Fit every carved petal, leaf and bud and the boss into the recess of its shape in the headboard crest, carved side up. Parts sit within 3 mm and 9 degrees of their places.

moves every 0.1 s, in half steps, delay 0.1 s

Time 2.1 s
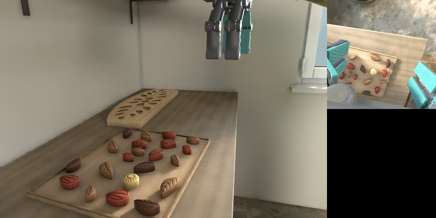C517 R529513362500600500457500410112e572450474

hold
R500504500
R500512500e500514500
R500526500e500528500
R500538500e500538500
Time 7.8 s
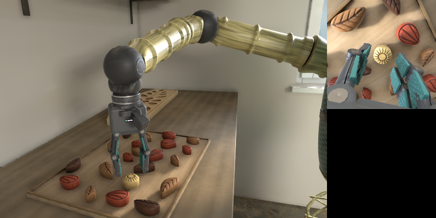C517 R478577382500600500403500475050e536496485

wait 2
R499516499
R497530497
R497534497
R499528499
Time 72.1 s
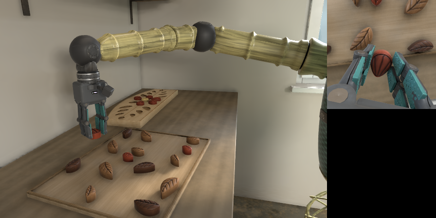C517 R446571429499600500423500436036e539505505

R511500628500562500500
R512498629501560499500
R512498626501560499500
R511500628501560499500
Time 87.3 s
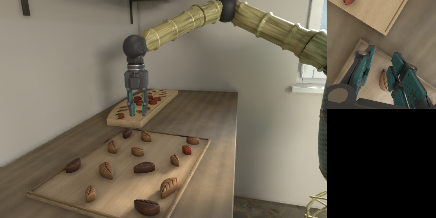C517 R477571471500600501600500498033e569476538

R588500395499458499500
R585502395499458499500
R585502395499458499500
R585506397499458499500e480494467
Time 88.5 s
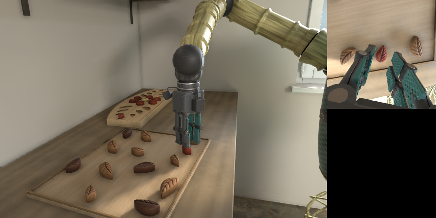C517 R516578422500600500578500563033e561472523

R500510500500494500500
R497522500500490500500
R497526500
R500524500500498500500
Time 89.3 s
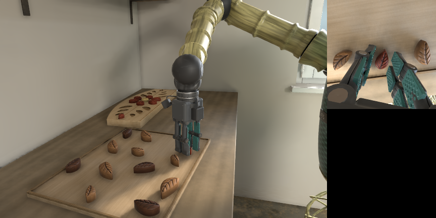C517 R516585422500600500575500567031e558476522

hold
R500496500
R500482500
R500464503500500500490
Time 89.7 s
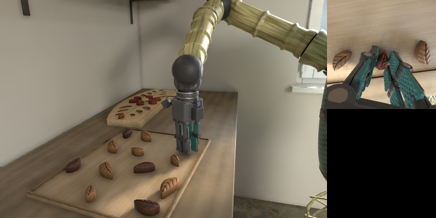C517 R516584422500600500575500566021e558476522

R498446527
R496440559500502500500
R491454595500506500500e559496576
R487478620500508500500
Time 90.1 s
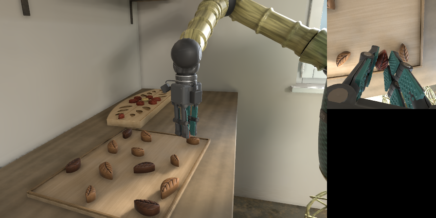C517 R515573431499600500575501566022e565471528

R485494630500512500500
R488498633501514499500
R487498631501518499500e569520575
R485500630503520500500e568520568
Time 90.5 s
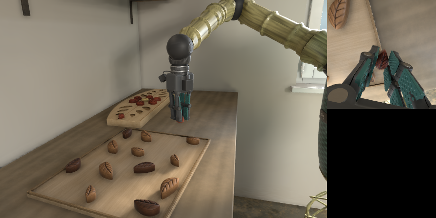C517 R512571460500600499581501558021e581474548

R485500633503520500500e568522563
R487500631503522500500
R487500631503522500500
R485500633501522499500
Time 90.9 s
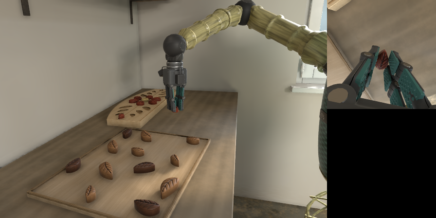C517 R509571490500600499590500544021e596479563

R485500633500522500500
R485500633501522501500e553528538
R485498630503522500500e544526532
R485500630503522500500e538522525
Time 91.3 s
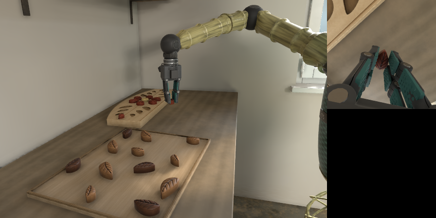C517 R507571519500600499596500528021e610485572

R485500633503522500500e533520521
R485498633503522500500e528520518
R484498634503520500500
R484500631501520501500
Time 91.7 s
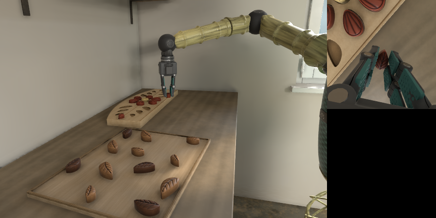C517 R504571549500600499599500512021e618490578

R484500631501522501500
R484498631503522500500
R484498631503522500500
R485500630503522500500
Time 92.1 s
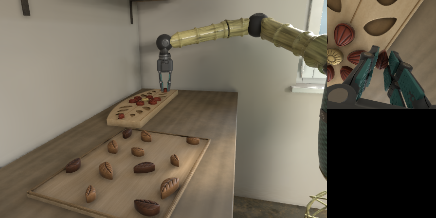C517 R501571579500600499600500496021e620493580

R484500631503522500500
R483500630503522500500
R484500623504520502500
R486504613504516502500
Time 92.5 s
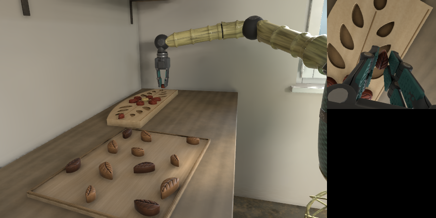C517 R498571608500600498598499479021e614497579

R488510592503514500500
R488516572503510500500
R492514549504506502500
R495510530503504500500
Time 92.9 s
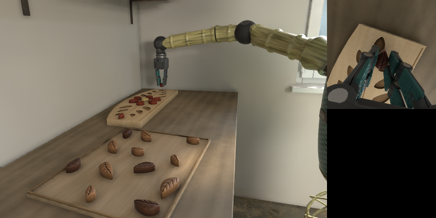C517 R496574627500600499596499470021e605502576

R495504513
R496500501
hold
hold
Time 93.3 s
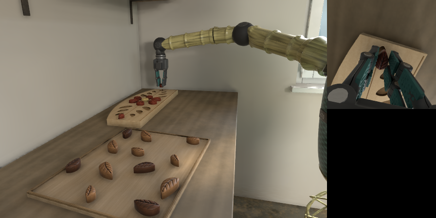C517 R496576630500600500595500469021e602504575

hold
hold
hold
R499498496
hold
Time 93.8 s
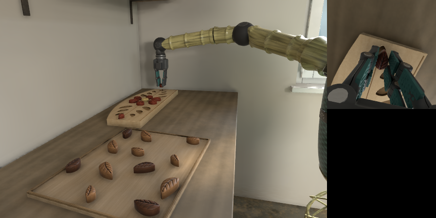C517 R496576630500600500595500469021e602504575

hold
hold
R499506501501502501500
R497516503501504501500
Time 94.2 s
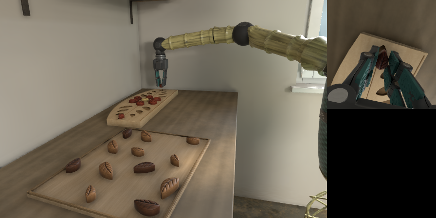C517 R495576630500600500595500469021e602504575

R499522501
R499522499
R501512499
R501504501
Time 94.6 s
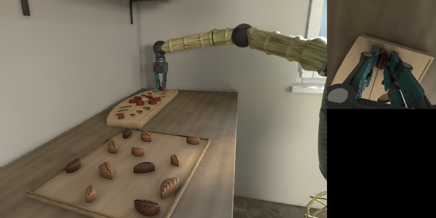C517 R495581630500600500595500468021e601506575

R499500499
R496502496
R500502494
R504500496
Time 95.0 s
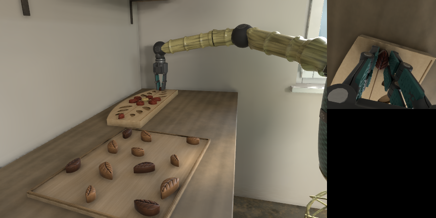C517 R495581630500600500595500468021e601506575

R503502497
R500504500
hold
hold
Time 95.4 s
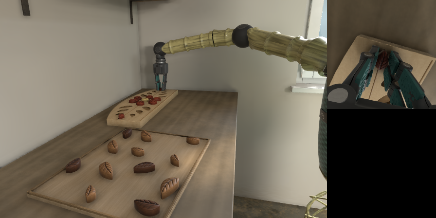C517 R495582630500600500595500468021e601506576

R500502500500500500510
R500502500500500500507
hold
hold
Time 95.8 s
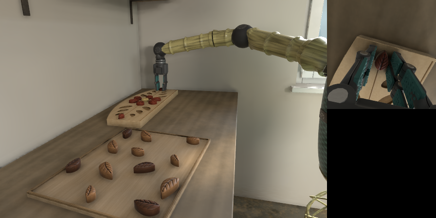C517 R495582630500600500595500468029e601507575

R500488497
R500472497
R502458482500498500500
R503448451500496500500
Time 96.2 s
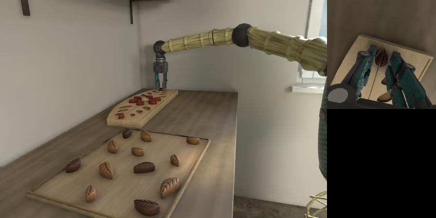C517 R495579630500600500595500468028e602506575

R505454418500490500503
R506472390500480500500
R507488374499470499500e545482512
R506496370499458499500
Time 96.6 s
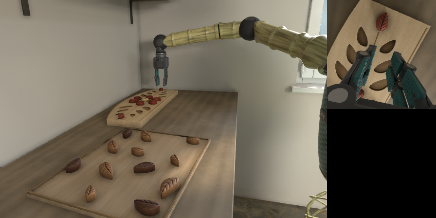C517 R496571610499600501598501479031e610498577

R508498369499448499500
R508498369499438499500
R508498369499432499500
R506500367499428499500
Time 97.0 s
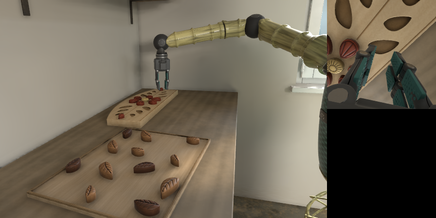C517 R497571581500600501598500521031e616495579

R506500370497428500500
R508500369497428500500
R508500369499426499500
R506500370499426499500e475494488
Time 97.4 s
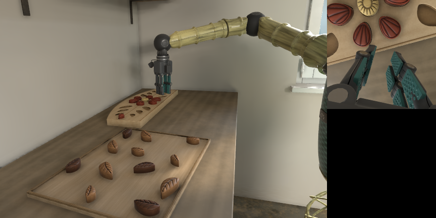C517 R499571553500600501573500569031e615492578

R506502367499428499500e468498486
R506502367499428499500
R505500369497426500500
R506500370497428500500
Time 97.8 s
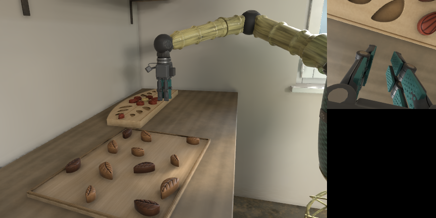C517 R500571524500600501525499597031e608490574

R506500370500428500500
R505500369500426500500
R505500369499428499500e439498462
R506500370499428499500
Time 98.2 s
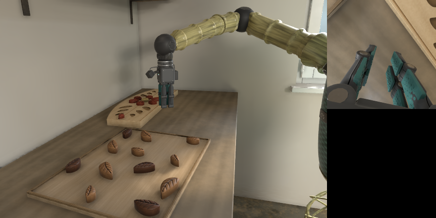C517 R501571495500600501470499595031e597487567

R508502371497428500500
R506500370497428500500
R506500367500428500500
R505502369500428500500
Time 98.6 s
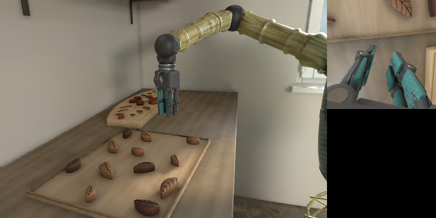C517 R503571467500600501424499565031e582486556

R505500371499430499500e430506435
R506500373497430500500e430514432
R506502373497434500500
R506504370499442501500
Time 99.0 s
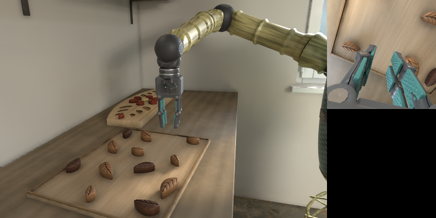C517 R504571438500600501401500516031e566486540

R506512378500452500500
R504522394500462500500
R503528419497474500500
R503526445497484500500
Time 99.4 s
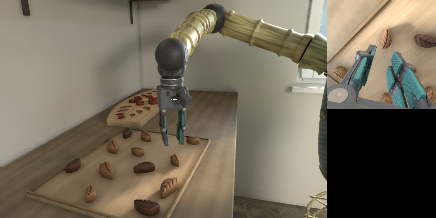C517 R505575412500600501402500482031e552488521

R501516472
R500508492499498501500
hold
hold
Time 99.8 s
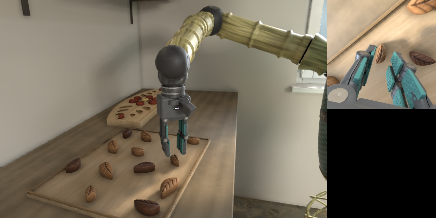C517 R505578407500600500403500476031e548490515

hold
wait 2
R501500501
hold
hold
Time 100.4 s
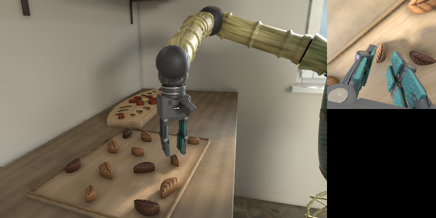C517 R505578407500600500403500477031e548490516

hold
R500512500
R501524501500498500500
R500528500
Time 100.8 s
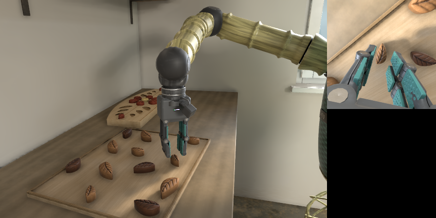C517 R505580407500600500403500476031e548491516

R500526500
R500518500
R500512500500500500481
hold
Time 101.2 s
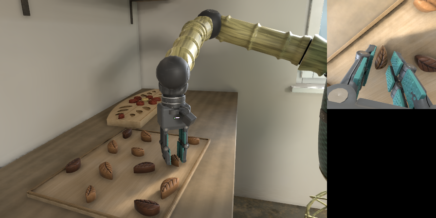C517 R505585408500600500403500476031e547493515

hold
hold
R501498499
R501484499
R498464504500500500490e507488504
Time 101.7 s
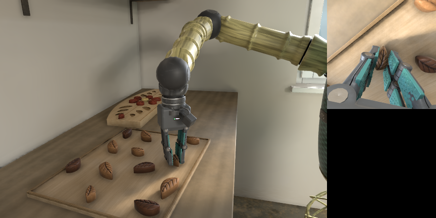C517 R505585407500600500403500476020e547494515

R490446521501502499500e515482519
R476440545501506499500
R458452575500512500500
R448474599500520500500
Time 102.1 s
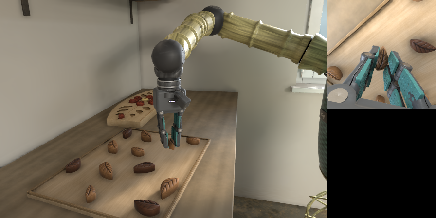C517 R501573414500600500402500479020e550490519

R441490612500530500500
R441498612500534500500
R441500612501536501500
R439498610501538501500
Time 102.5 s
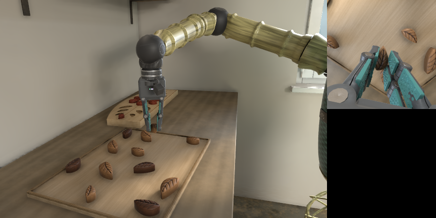C517 R489571439500600499400500502020e558490533

R439498610501538501500
R441500609501536501500
R441500612501538501500e519514529
R441500612500538500500e515516524
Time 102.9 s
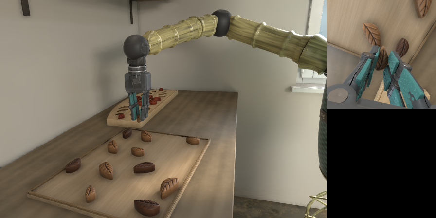C517 R475571464500600500405500530020e564492541

R441498609500536500500e512512519
R439498610501538501500e505512511
R439502610503538500500e501514507
R442504607503536500500e497516503
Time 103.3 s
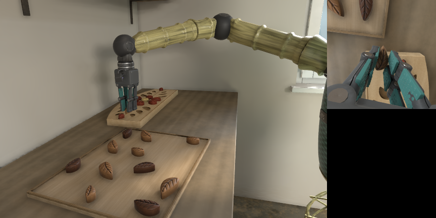C517 R462571489501600499418501557020e567495546

R447510598501532501500
R453514584503528503500
R465516559503520503500
R478516535501512501500
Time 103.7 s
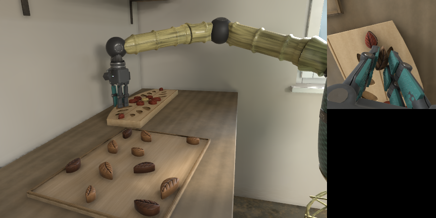C517 R451573510500600500433501574020e565500546

R490510515
hold
hold
hold
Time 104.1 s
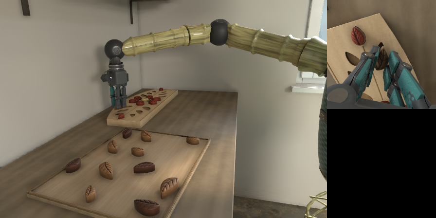C517 R449575514500600500436500577020e564501545

hold
hold
hold
R500498497
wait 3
R503512497500502500500
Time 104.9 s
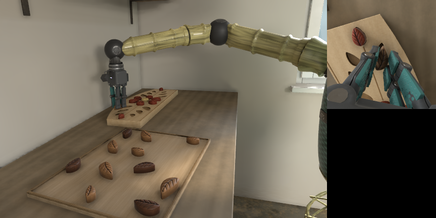C517 R449575513500600500436500576020e564501545

R506524497
R504528499
R500522500
R497514497
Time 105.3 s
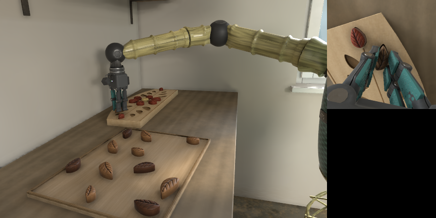C517 R450579513500600500436500577020e564503546

R497506497
R501502499
R504502499
R501502501
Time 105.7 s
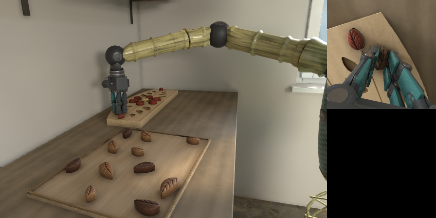C517 R450582513500600500436500577020e564504546

R498500504
R499502501
R500506497
hold
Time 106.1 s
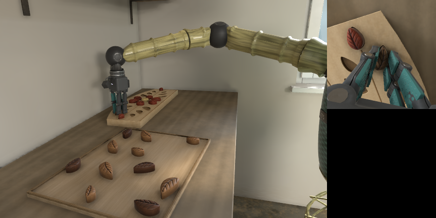C517 R450582513500600500436500577020e564504546

hold
R501502499500500500510
R501502499500500500506
hold
